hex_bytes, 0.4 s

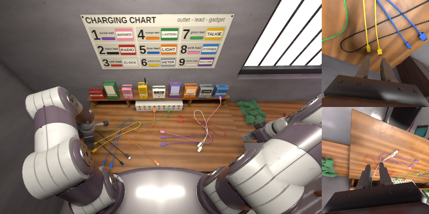R 418 595 280, -21 95 23, -87 -7 -48, 25. L -398 724 308, -22 96 -14, 37 -5 -93, 32. Base. Head 0 52. Camera 1623, 0 79 61, 100 0 0

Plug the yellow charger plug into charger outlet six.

800800800800800800BC381687991B6E983A49DA9A800800800800800
